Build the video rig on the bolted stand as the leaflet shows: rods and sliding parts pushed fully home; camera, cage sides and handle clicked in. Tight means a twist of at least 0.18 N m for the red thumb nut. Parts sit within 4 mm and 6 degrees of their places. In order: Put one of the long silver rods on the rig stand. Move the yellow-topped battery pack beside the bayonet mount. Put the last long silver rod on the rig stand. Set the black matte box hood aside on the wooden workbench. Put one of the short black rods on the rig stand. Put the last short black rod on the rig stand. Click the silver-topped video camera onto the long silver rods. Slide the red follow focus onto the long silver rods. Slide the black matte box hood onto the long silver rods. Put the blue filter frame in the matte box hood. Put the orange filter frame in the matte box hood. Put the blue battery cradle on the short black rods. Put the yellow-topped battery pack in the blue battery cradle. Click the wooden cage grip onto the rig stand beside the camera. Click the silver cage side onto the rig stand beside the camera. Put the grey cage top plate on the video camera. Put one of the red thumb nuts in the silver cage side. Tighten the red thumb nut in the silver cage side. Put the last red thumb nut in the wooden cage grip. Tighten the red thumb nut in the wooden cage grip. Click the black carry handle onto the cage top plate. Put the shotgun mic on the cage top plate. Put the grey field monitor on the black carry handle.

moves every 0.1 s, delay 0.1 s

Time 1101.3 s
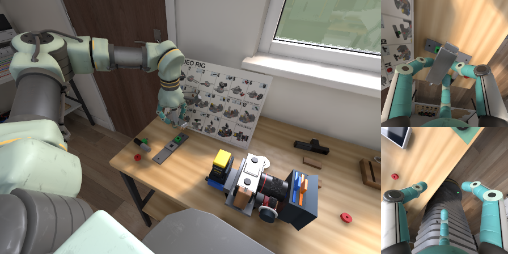C543 R627592240500600499461499408078t500453647i541523647m459524646e635542168 L483606369500600500527500404033t500521644i529484647m482494643e424535341 E533543

B493509525
hold
Lt500492497i480514491m511499496
Li480515491m512499496
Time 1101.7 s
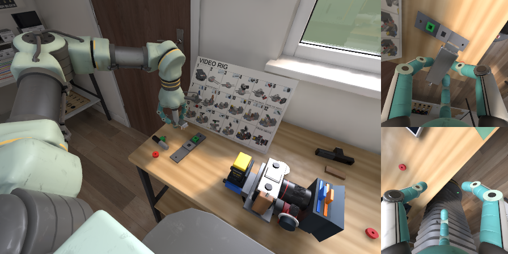C543 R628592240500600499461499408078t500453647i541523647m459524646e635543171 L484606369500600500527500404033t500521644i529485647m482494643e421535340 E533543

hold
hold
Lt500493497i480514491m510498496
hold
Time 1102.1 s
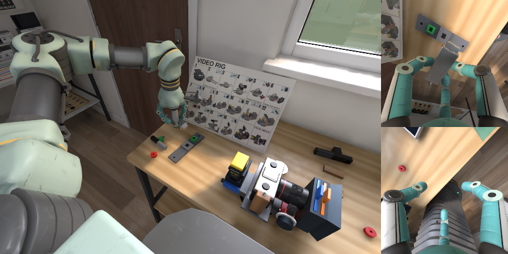C543 R627592240500600499461499408078t500453647i541523647m459524646e633543171 L483606369500600500527500404033t500522644i530486647m483494643e420535340 E533543

Li480513492m509498497
hold
hold
hold
